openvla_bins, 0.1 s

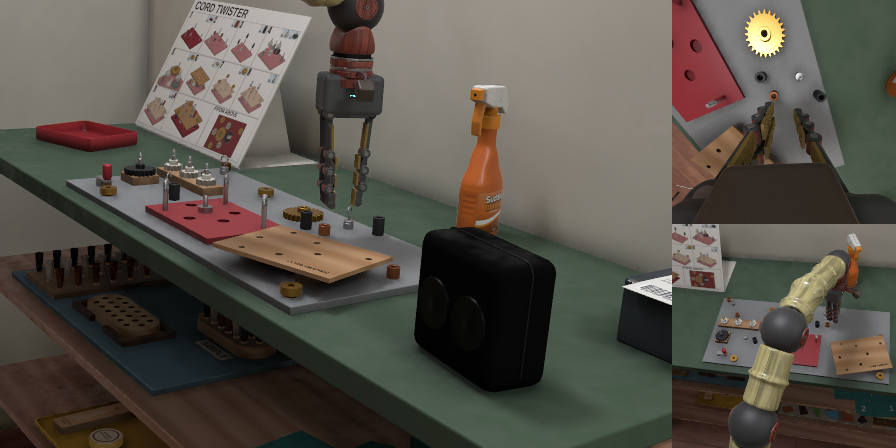R 10 -48 1515, -7 96 26, 96 -1 29, 31. Base. Camera 435, 7 -96 -26

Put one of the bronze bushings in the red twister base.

122 132 134 129 116 125 61 128 128 128
